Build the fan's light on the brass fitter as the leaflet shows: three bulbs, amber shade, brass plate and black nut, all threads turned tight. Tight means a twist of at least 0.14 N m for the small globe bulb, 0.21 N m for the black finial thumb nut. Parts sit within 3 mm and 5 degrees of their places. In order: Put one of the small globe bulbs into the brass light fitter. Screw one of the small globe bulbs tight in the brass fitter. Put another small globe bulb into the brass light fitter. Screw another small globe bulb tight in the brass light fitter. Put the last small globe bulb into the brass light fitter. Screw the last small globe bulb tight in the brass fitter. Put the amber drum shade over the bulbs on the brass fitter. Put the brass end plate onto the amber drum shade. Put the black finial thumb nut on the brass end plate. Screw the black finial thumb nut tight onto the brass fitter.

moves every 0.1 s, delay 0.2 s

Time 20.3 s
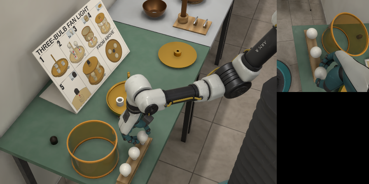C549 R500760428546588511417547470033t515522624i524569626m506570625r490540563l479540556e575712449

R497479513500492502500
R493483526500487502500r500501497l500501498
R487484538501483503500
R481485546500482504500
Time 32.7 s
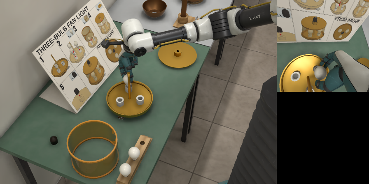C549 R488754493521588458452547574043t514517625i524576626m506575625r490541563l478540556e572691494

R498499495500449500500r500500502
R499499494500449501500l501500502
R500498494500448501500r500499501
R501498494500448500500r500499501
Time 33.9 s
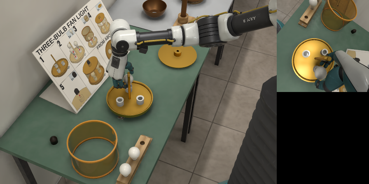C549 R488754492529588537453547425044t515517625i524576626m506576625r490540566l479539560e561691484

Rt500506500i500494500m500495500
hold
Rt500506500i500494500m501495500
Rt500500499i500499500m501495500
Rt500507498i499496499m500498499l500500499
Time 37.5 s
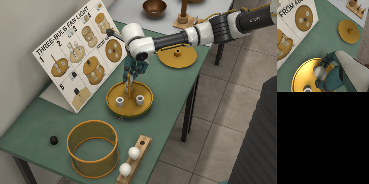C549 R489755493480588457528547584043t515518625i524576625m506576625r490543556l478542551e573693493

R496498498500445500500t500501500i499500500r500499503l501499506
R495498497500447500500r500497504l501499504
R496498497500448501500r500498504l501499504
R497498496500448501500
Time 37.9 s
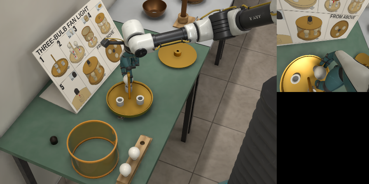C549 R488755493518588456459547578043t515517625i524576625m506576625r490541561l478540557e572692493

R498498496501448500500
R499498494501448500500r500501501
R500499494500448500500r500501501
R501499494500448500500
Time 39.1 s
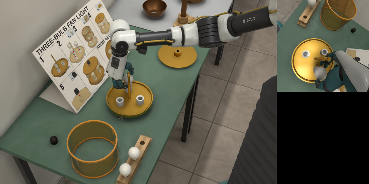C549 R488755492530588537453547425043t515518625i524576625m506576625r490540566l479539559e561691483

Rt500505500i500495500m500496500
hold
Rt500505500i500495500m500496500
Rt499500500i500495500m500496500
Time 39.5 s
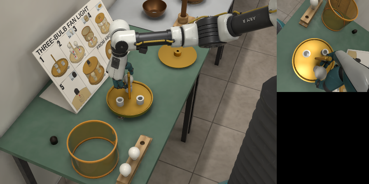C549 R488755492530588536453547425037t515521625i524573625m506573625r490540566l479539559e560691483

Rt500505499i500498500m500499500
R501498500500503500500t501514497i499494499m500495499r500501498l500500498
R500498501500523500500t502523494i499491497m500492497r500500497
R499498503501544500500t502524493i499489497m500490496r500500497l501500497
R499498504501554501500t503524493i499488497m499489496r500500497
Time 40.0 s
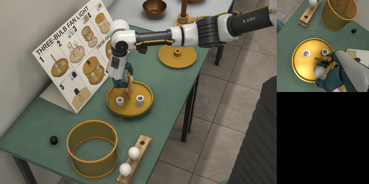C549 R488755492534588532444547432033t515523624i524571626m506571625r490540564l479539558e561691484

R499498504500554501500r500500497l501501497
R500498505500554500500t503523494r500500497
R501498504500553500500i498488497r500500497l500500498
R502498504500552500500m500489497r500501497l500500498
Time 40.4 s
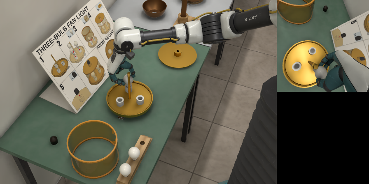C549 R487755492547588499412547492032t515523624i525571625m506571625r490540561l479540555e565691488

R503498504500552500500
R504498503500551500500
R505498503500551500500r499501498l500501499
R505498502500552500500
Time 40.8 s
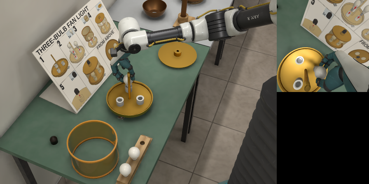C549 R488755493533588467430547554032t515523624i524571625m506571625r490541558l479540553e571691493

R506499501500553500500
R506499500500554500500r500501499l500501499
R506498499500556499500
R506499498499557499500
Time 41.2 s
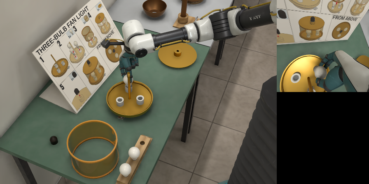C549 R488755493500588453488547588032t516523624i524571625m506571625r490542556l478541552e574693494

R506499497500557500500
R505498497500550500500
R504498498500529500500
R502498499500510500500
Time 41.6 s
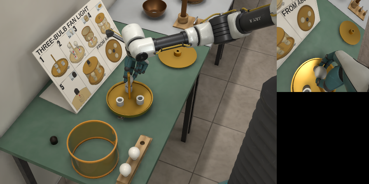C549 R489755493467588467554547570032t516523624i524571625m506570625r490542556l478542551e573695490

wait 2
Rt501516496i498492498m500493498
Rt500504500i500498500m500498500
Rt500499500i500502500m500502500
R501498500500496500500t500497500i500504500m500504500
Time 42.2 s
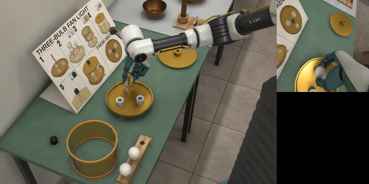C549 R489755493464588470560547565033t516522625i524571625m506571625r490542556l478542551e572695490

R499498501500477500500t500496500i500505500m500505500
R497498502500457500500i500503500m500503500
R496498502500446500500i500501500r500499501l500499501
R496499501500443500500r500497503l500500503
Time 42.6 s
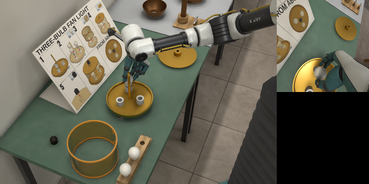C549 R489755493475588460537547580042t516518625i524576625m506575625r490542556l478542551e573694492

R495498499500444500500r500499506l500499503
R495498498500445500500r500499505l501498506
R496498497501447501500t499501500
R497498497501448501500r500500502l500500503
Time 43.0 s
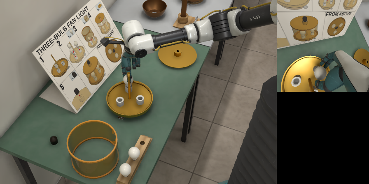C549 R488755493513588454467548581043t516517625i524576625m506575625r490540561l478540555e572692493

R497498496500448500500r500500502l500500502
R498498495500449500500r500500502
R498498494500448501500r500500502
R500498494501448501500r500500502
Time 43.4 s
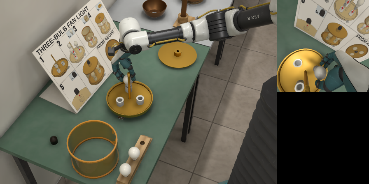C549 R487755493541588476420547536042t515518625i524576625m506575625r490540564l478539559e569691491

R501499494501448500500
R502498494500447500500
R502498494500446500500
R504498495500445500500
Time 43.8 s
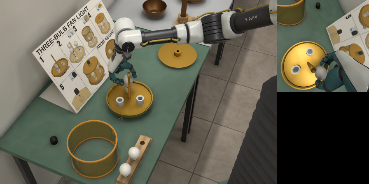C549 R487755492546588511417547470042t515518625i524576625m506575625r490540566l478539559e564691487

R504498496500451500500
R503498498500471500500
hold
hold
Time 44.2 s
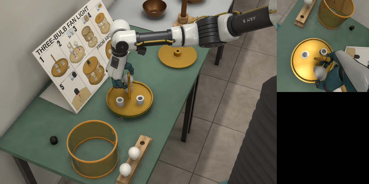C549 R487755491530588536452547426042t515518625i524576625m506575625r490540566l478539559e560691483

Rt500503500i499498500m500498500
Rt500506500i499495500m500495500
Rt500506500i500495500
Rt500501500i500495500m501495500
R501498499t500505499i500499500m500498500
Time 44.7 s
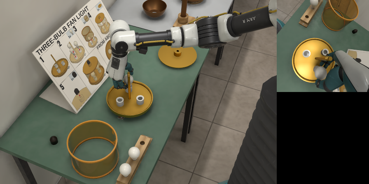C549 R488755492530588536453547425036t515521625i524572626m506572626r490540566l478539559e560691483

R501498499500503501500t501514497i499495499m500494498r500501498l501500499
R500498501500523500500t502523494i499491498m500491497r500500497l501500497
R499498503500544500500t502525493i499490497m500489496r500500497
R498498504500554500500t503525493i499489497m500488496r500500497l501500497
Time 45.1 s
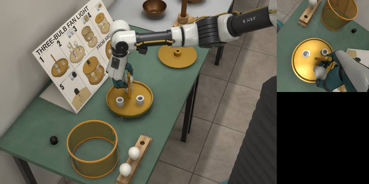C549 R487755492537588529437547438033t514523624i524571625m506571625r490540564l479539557e561691484

R499498504501554500500r500500497
R500498504501553500500r500500497l500500498
R501498504500552501500m499488496r500500497l500500498
R502498504500552501500
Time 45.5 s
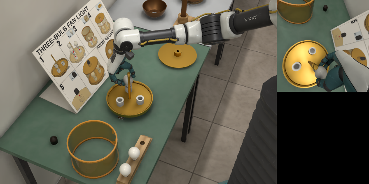C549 R487755492547588499412547492033t514523624i524570625m507571625r490540561l479539555e565691488

R503498504500552500500t504525493r500501497l500501498
R504498503500552500500
R504498503500552500500
R505498502500552500500r499501499l500501499
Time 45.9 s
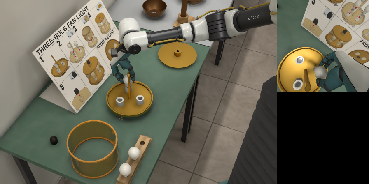C549 R488755493533588467430547555032t515523624i524570625m506571625r490541557l479540552e571692492

R505498501500553500500
R506498500500554500500
R506498499499556500500i498489497r500502499l500501499
R506498498499557500500
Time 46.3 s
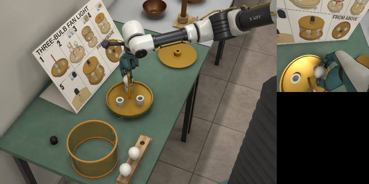C549 R488755493500588453488547588032t515523624i524571625m506571625r490541557l478541552e574693493

R506498497500557499500
R505498497500550499500
R503498498500529500500
R502498499500510500500
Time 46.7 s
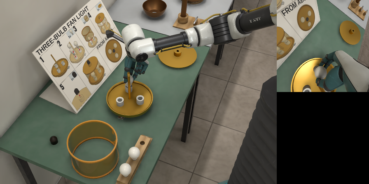C549 R489756493467588467554547570032t515523625i524571625m506571625r490543556l478542551e573695490

hold
hold
Rt502516497i499492499m500492498
Rt500504500i500498500m500498500
Rt500499500i500502500m500502500
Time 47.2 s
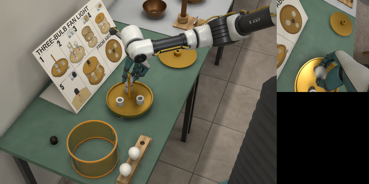C549 R489756493464588470560547565034t515522625i524571625m506571626r490543556l478542551e572695489

R501498500500496500500t500497500i500504500m500504500
R499498501500477500500t500496500i500505500m500505500
R497498502500456500500i500502500m500503500
R496498502500446500500r500499501l500499501
R496499501500444500500r500499502
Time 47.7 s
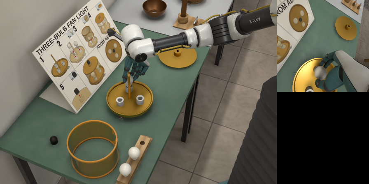C549 R489756493476588460536547581042t515518625i524575625m506576626r490543556l478542551e573694491

R495499500500444500500t500500499r500498506l501498505
R495498498500445500500i499501500m501500500r500499504l501499503
R496497497500447501500r500499507l501499506
R497498496500448501500
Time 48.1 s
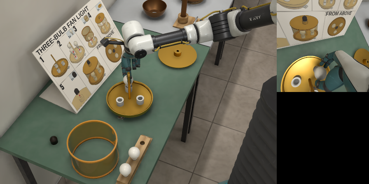C549 R488756493513588454467547582043t515518624i524575625m506576625r490541561l478540555e572692493

R497498496501448501500r500499503l500499504
R497498495501448500500r500500502
R499498494501449500500r500500501
R500499494500448500500
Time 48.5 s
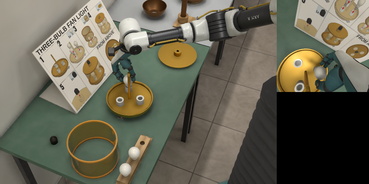C549 R487755493541588476420547537043t515518624i523576625m507576625r490540565l478539559e568692491

R501498494500447500500
R501498494500447500500
R502498494500446501500
R504498495500445501500
